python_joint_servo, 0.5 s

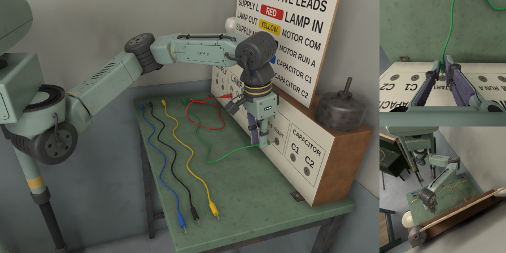R joints -48 109 77 98 -100 -94 -60, 764 -31 90, 21 2 -98, -13 99 -1, 11. Torso joints 566. Base. Camera 465 -607 504, 15 84 -52, 98 -17 1
arm.servo_j([-0.839, 1.896, 1.340, 1.706, -1.749, -1.634, -1.044])
arm.gripper.move(0.011)
torso.move(0.566)
base.move(0.000, 0.000, 0.000)

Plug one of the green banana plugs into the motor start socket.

arm.servo_j([-0.815, 1.891, 1.351, 1.658, -1.736, -1.637, -1.020])
arm.gripper.move(0.000)
